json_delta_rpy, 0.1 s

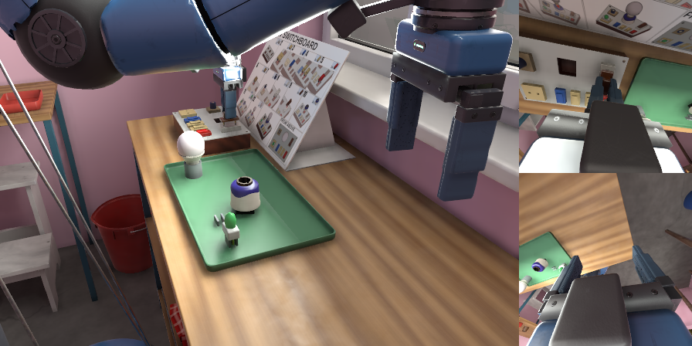R 570 -295 279, 0 0 -100, 0 -100 0, 94. L 443 411 94, 0 0 -100, 21 -98 0, 13. Base. Camera 356 -625 457, 14 87 -46, 99 -17 -2

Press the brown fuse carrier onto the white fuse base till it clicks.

{"left": {"position": {"x": 0.0, "y": 0.0, "z": -2.5}, "grip": 0.00}}
